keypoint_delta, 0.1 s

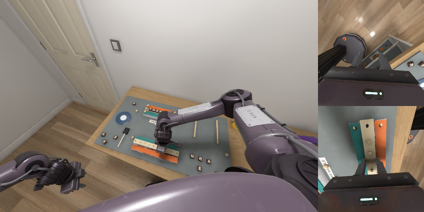R 25 702 237, 0 100 0, -29 0 -96, 30. L -383 666 70, -1 100 -1, -35 1 94, 47. Base. Head -14 50. Camera 1576, 0 77 64, 100 0 0

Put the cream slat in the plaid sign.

R501506500491499471509499529 L500500500 B500500500
